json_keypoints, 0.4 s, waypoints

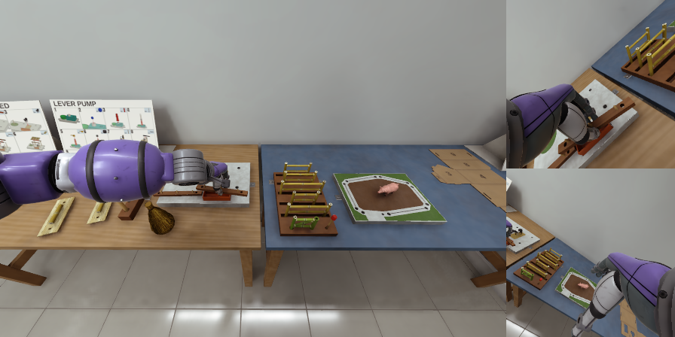R 274 -400 471, 0 0 -100, 100 0 0, 96, tips 15 -12 123, 21 106 124, 4 106 125, -13 107 122. L 515 107 100, 0 0 -100, -98 19 0, 11, tips 15 -31 125, 24 -56 126, 6 -56 125, -10 -43 56. Base. Head 0 45. Camera 155 0 550, 71 0 -70, 0 -100 0
{"right": {"points": [273.7, -400.8, 591.1, 215.9, -400.3, 471.0, 331.9, -400.3, 471.2], "thumb": [14.9, -12.0, 123.1], "index": [21.1, 105.7, 124.2], "middle": [3.9, 106.3, 125.3], "ring": [-12.6, 106.7, 121.6]}, "left": {"points": [514.6, 106.5, 219.6, 499.7, 110.0, 99.6, 529.9, 104.2, 99.6], "thumb": [15.3, -30.6, 124.6], "index": [24.5, -56.3, 125.5], "middle": [5.8, -56.4, 125.2], "ring": [-9.9, -42.8, 56.1]}, "base": [0.0, 0.0, 0.000], "head": [0.001, 0.780]}

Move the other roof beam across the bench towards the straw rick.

{"right": {"points": [273.5, -400.6, 591.1, 215.7, -400.3, 471.0, 331.7, -400.2, 471.2]}, "left": {"points": [447.0, 121.3, 170.2, 437.3, 124.6, 50.2, 456.5, 118.9, 50.1], "thumb": [18.0, -50.5, 118.4], "index": [22.2, -47.3, 122.1], "middle": [5.4, -47.5, 121.2]}, "base": [0.1, 0.0, 0.000]}
